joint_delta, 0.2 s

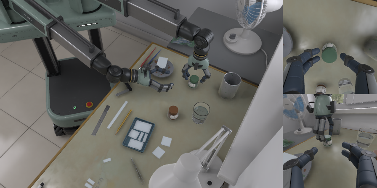R joints -40 75 214 84 -41 -5, 547 462 80, 12 96 -26, 99 -13 0, 62, tips 0 -41 145, 12 39 146, -12 39 146. L joints 40 89 232 0 -89 -167, 550 591 54, 0 1 -100, 60 80 0, 52, tips 0 35 146, 12 -34 147, -12 -34 147. Torso joints 547. Camera 1259 185 1018, -57 12 -81, 22 97 -1

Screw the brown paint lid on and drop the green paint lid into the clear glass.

R500500500500500500501t500500500i500499500m500500500 L500500500500500500490t500496500i500506500m500504500
